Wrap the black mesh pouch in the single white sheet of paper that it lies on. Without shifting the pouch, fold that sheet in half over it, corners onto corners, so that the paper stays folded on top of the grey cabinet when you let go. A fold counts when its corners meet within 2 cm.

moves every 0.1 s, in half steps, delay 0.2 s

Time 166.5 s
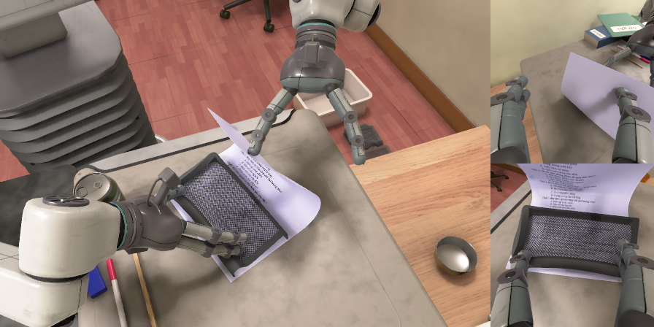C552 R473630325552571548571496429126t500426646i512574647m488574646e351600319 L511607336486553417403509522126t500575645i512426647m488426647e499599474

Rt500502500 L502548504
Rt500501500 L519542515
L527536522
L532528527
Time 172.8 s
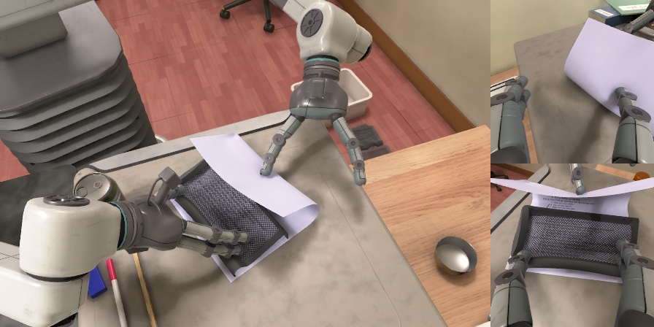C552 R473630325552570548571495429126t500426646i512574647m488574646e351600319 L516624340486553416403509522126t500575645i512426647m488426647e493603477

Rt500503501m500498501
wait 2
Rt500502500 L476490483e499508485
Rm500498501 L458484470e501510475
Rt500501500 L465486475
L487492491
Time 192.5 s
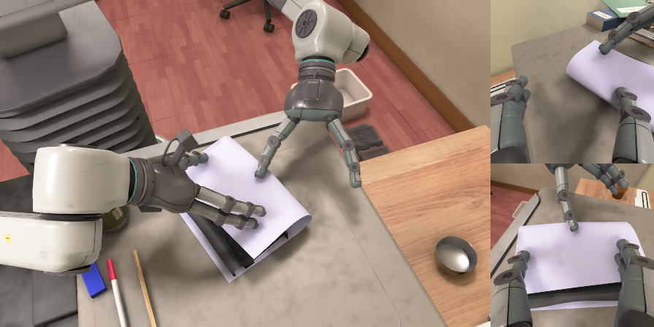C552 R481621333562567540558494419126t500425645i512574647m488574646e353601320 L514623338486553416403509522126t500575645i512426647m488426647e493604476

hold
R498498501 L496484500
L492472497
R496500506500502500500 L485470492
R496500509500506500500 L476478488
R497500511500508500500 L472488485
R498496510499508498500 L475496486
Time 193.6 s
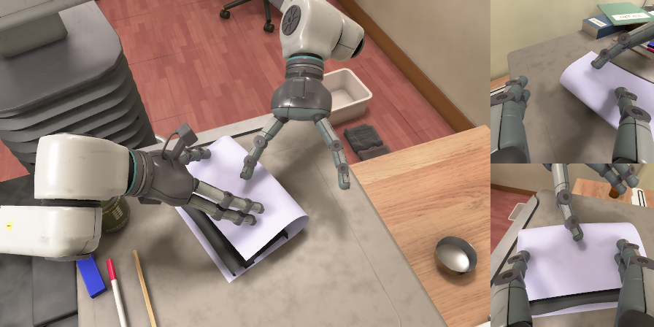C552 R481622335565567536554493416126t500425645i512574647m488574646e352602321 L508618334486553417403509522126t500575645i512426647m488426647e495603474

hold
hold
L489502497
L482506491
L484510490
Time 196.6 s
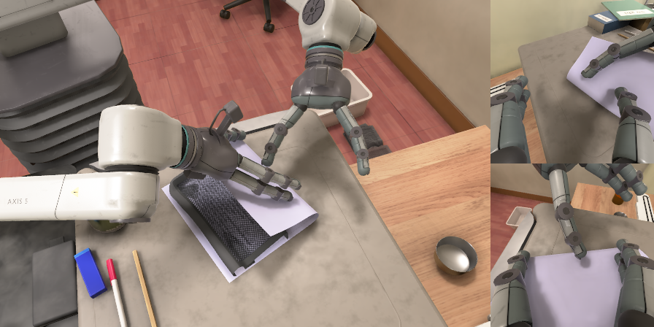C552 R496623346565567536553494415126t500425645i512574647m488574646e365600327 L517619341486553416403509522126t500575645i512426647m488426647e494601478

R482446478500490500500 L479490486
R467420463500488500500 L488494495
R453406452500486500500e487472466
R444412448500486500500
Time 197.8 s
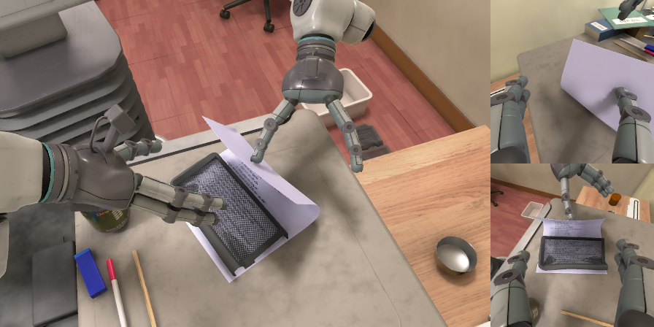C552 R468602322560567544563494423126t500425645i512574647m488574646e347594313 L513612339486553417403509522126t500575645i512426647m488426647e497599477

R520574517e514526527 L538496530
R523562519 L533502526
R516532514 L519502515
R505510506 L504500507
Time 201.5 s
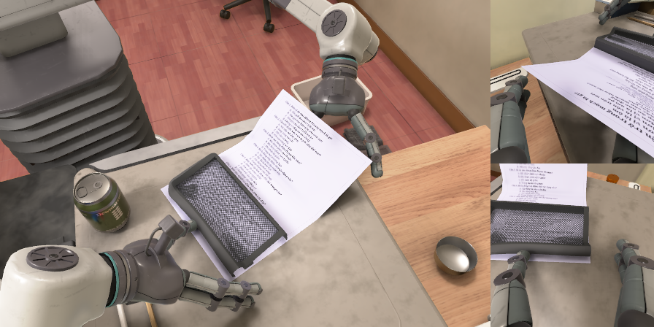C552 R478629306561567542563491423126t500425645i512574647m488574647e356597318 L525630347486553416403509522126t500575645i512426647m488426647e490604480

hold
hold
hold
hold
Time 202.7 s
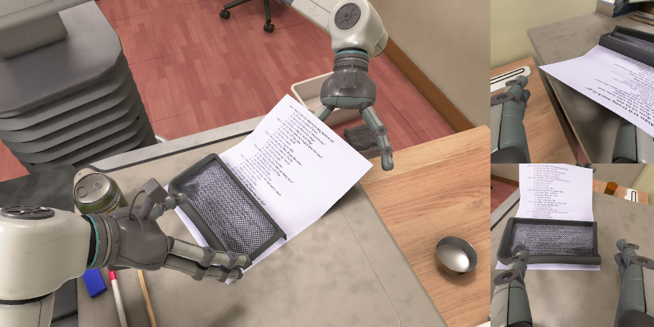C552 R475620313563567541561491422126t500425645i512574647m488574647e350599317 L530629350485553417403508523126t500575645i512426647m488426647e491603481

R574496583 L516490514
R581506571 L507494505
R580514560 L501496502
R569522552 L502496504
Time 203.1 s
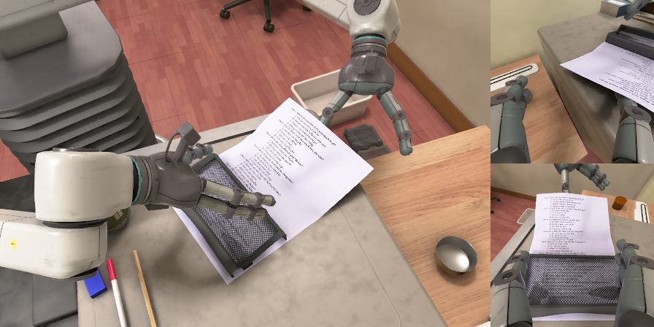C552 R487617335564562545561494421126t500425645i512574647m488574647e358601323 L538626356485553417403508523126t500575645i512426647m488426647e492601482

R551530539 L503496505
R534536527 L503498505
R520536517 L503498505
R510532511 L503498505
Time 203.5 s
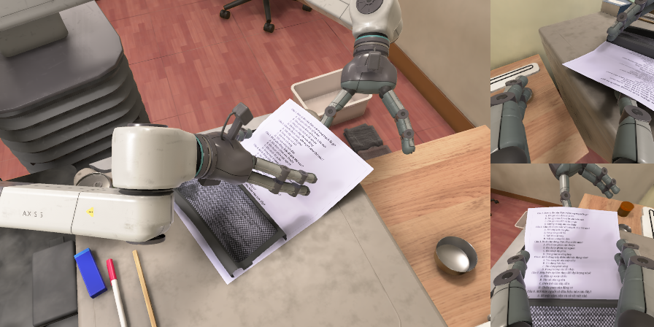C552 R502622346564562545561494421126t500425645i512574647m488574647e371599329 L539626357485553417403508523126t500575645i512426647m488426647e492601482

R505526504e512506519 L503498505
R499520503e508506516 L502500504
R498498501500500500500 L498498501
L496494497
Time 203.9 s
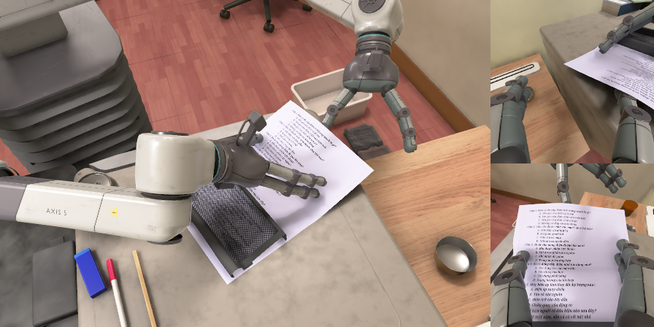C552 R505627348565561545561493421126t500425645i512574647m488574647e374599333 L540626358485553417403509523126t500575645i512426647m488426647e492601482

hold
hold
hold
hold
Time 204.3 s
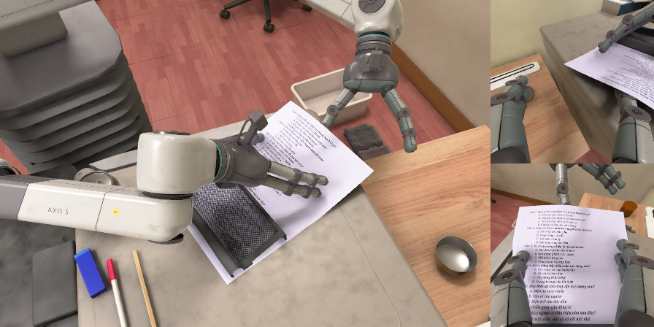C552 R506627349565561545561493421126t500425645i512574647m488574647e374599333 L540627358485553417403508523126t500575645i512426647m488426647e492601482

Re502488490
Re500474473
Re498462461 L498496501
Re500458460
Re501456463
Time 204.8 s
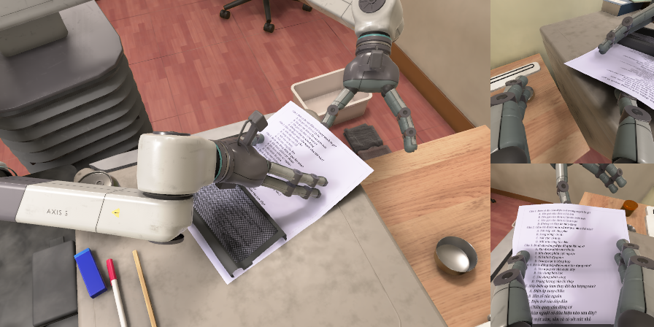C552 R506628349565562545561493421126t500425645i512574647m488574647e374597330 L540626358485553417403508523126t500575645i512426647m488426647e492601482

Re503456467
Re506454472
Re508456476
Re510456479
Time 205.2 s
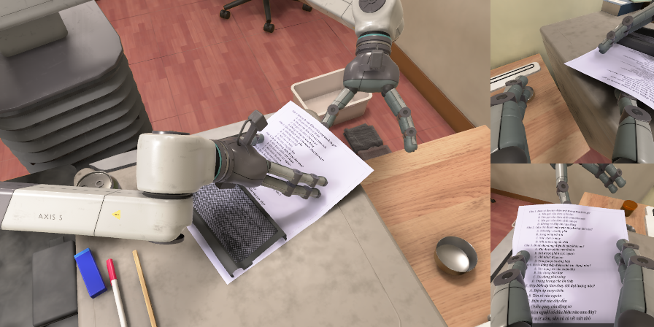C552 R506628348565562545561493421126t500425645i512574647m488574647e373588322 L540626358485553417403509523126t500575645i512426647m488426647e492601482

Re511458481
Re510458484
hold
hold
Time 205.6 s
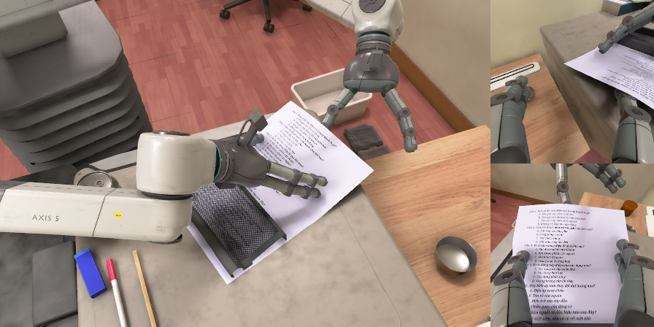C552 R506628348565561545561493421126t500425645i512574647m488574647e374579316 L540626358485553417403508523126t500575645i512426647m488426647e492601482

hold
hold
R494504501
R492510502501500502500 L500498500
R494514501
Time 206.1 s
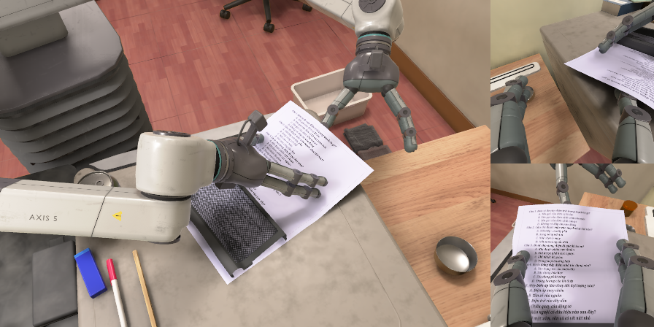C552 R506628348565561545561493421126t500425645i512574647m488574647e375575315 L540626358485553417403509523126t500575645i512426647m488426647e492601482

R496512502
R498508501e506504508
R498506501e507502505
Re505502506
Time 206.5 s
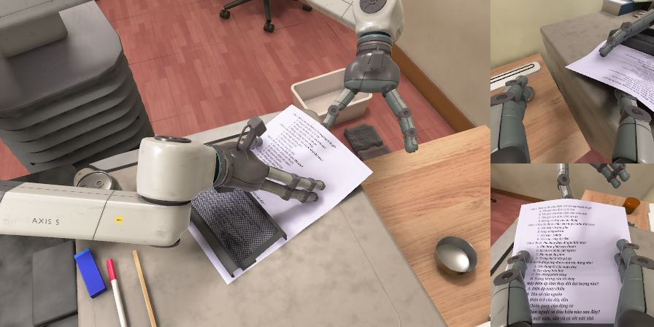C552 R505630348564562545561494421126t500425645i512574647m488574647e374577316 L541627358485553417403509523126t500575645i512426647m488426647e493601482

hold
R496504502 L498496501
Rt500501501
hold
hold
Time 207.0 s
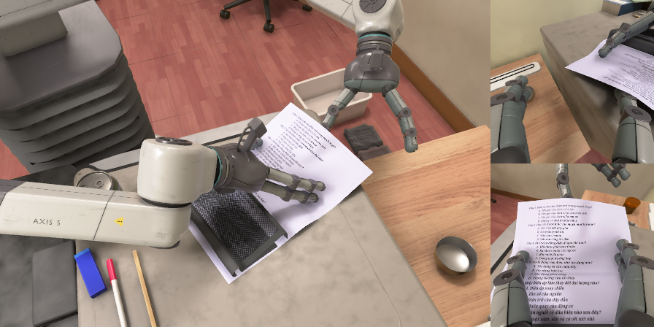C552 R505631348564562546561494421126t500425645i512574647m488574646e375577316 L541627358485553417403509523126t500575645i512426647m488426647e492601482

Rm500499500
hold
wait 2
Rm500499501
hold
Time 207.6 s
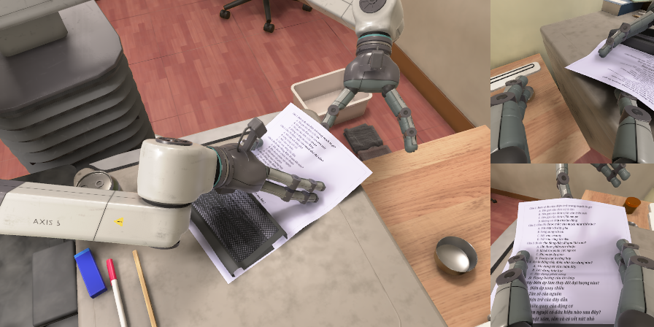C552 R505631348564562546561495421126t500425646i512574647m488574646e375577316 L541627358485553417403509523126t500575645i512426647m488426647e492601482

hold
Rt500501500
hold
hold
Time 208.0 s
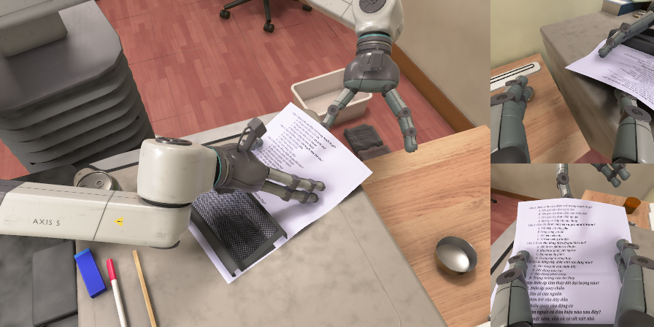C552 R505631348564562546561494421126t500425646i512574647m488574647e375577316 L541627358485553417403509523126t500575645i512426647m488426647e492601482

hold
hold
hold
hold
hold
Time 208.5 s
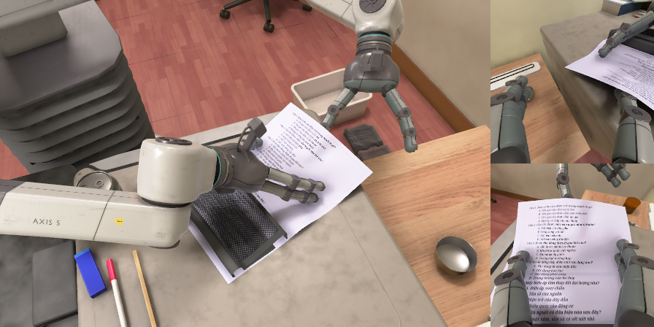C552 R505631348564562546561494421126t500425645i512574647m488574647e375577316 L541627358485553417403509523126t500575645i512426647m488426647e492601482

hold
hold
Rm500498500
hold
hold
Rt500502501m500498501
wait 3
L497484499
L495470498
L488456495
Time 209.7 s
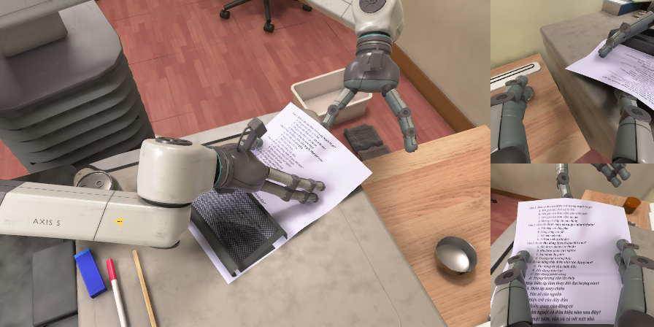C552 R505631348564562546561495421126t500425645i512574647m488574646e375577316 L541626358485553417403508523126t500575645i512426647m488426647e492601482

L478452489
Rt500502501 L469452480
L459456472
L450466467
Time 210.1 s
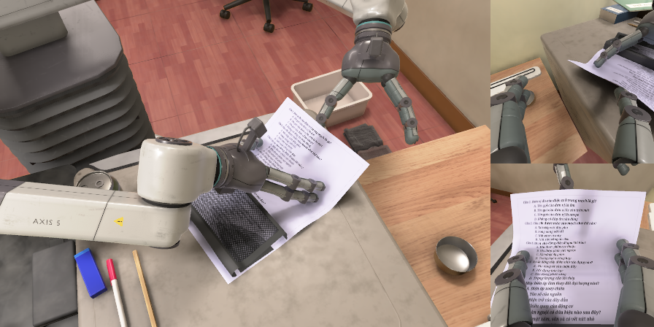C552 R505631348564562546561495421126t500425645i512574647m488574646e375577316 L538618356485553417403509523126t500575645i512426647m488426647e494598483

L449480466
L452496468
Rm500498502 L456506471
L467512479
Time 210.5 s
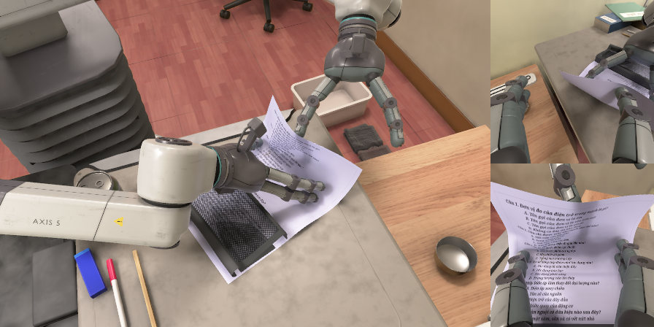C552 R505631348564562546561495421126t500425646i512574647m488574646e375577316 L529613349485553417403509523126t500575645i512426647m488426647e497596482

Rm500497501 L478512487
L488508495
R498504501500498500500
R496504502
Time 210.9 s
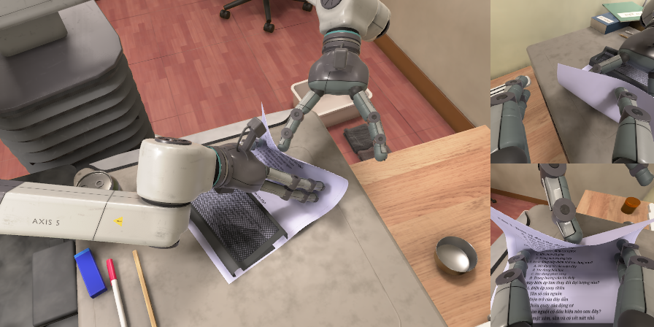C552 R505631348564562545561494421126t500425646i512574647m488574647e375577316 L523616345485553417403509523126t500575645i512426647m488426647e496597480

R496504502
hold
Rt500502500
hold
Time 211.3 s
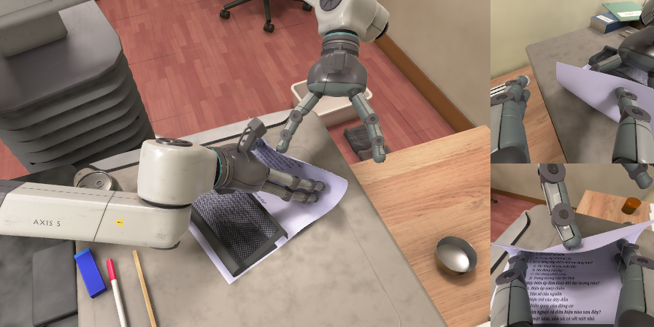C552 R505631348564561546562495421126t500425645i512574647m488574646e375577316 L523616345485553417403509523126t500575645i512426647m488426647e496598480

hold
L498498501
hold
hold
Rt500503501
hold
Rt500503502
Rm500496502
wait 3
L508490507
L519486515
Rm500496501 L531488525
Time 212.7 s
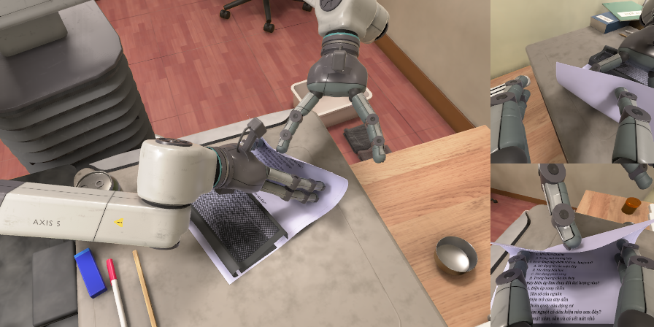C552 R505631348564561546562495421126t500425646i512574647m488574647e375577316 L523616345485553417403509523126t500575645i512426647m488426647e496598480

L538496530
L541510531
L537524528
L530538523
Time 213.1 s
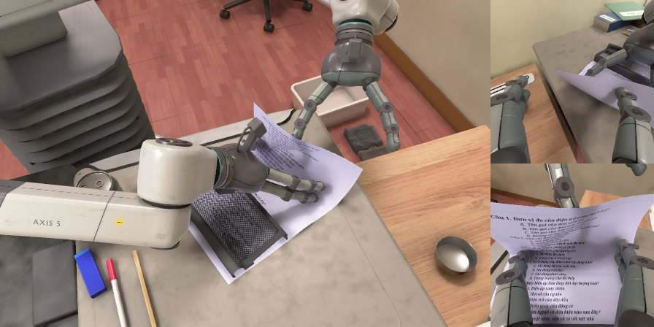C552 R505631348564561546562495421126t500425646i512574647m488574646e375577316 L530615350485553417403509523126t500575645i512426647m488426647e496596482

L522538516
L509526509
L502508504
Rt500502501
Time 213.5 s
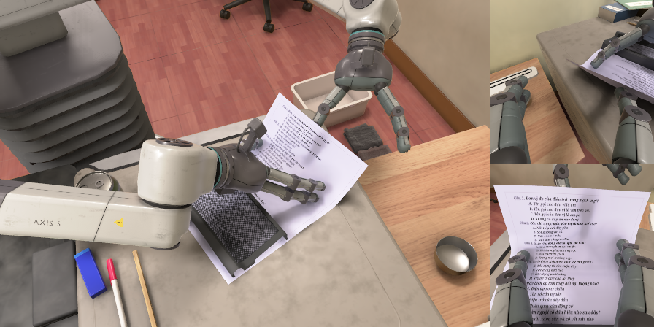C552 R505631348564561546562495422126t500425646i512574647m488574646e375577316 L536622354485553417403508523126t500575645i512426647m488426647e494599482

Rm500495502
Rt500502500
hold
hold
Rt500503501
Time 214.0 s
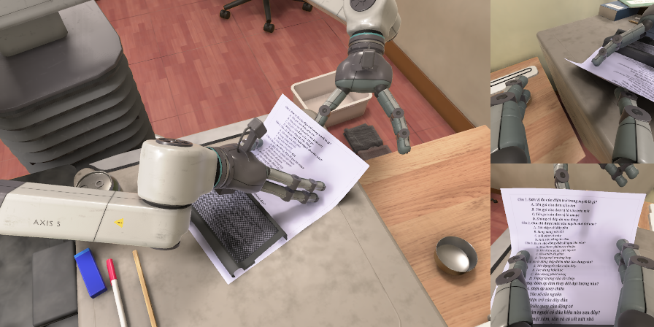C552 R505631348564561546562495422126t500425645i512574647m488574646e375577316 L536623355485553417403509523126t500575645i512426647m488426647e494599482

hold
R496500500
R495490494497500499500
R499482480496500497500
R512476458496500497500t500501501m500498501
R526478442496500497500t500498500m500503499
